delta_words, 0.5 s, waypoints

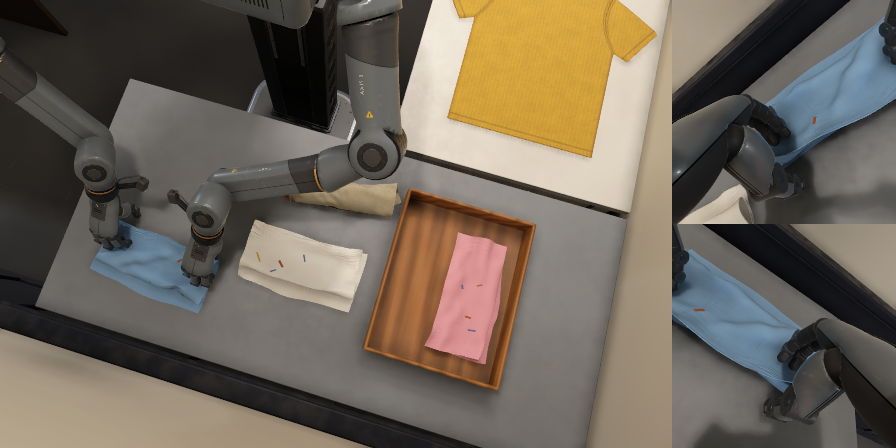R -484 1141 227, 9 99 5, -38 8 -92, 49, tips 17 14 123, 27 79 124, 6 80 124, -16 80 121. L -307 1142 156, -3 99 10, 37 -8 93, 50, tips 17 -13 123, 27 -80 125, 6 -80 124, -16 -80 121. Base. Camera 1165, 0 98 20, 100 0 0

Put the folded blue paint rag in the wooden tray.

R down 2 open 1t500500500i500501500m500500500r500500500 L down 2 tipaway 0 open 1t500500500i500500500m500500500r500500500 B500500500
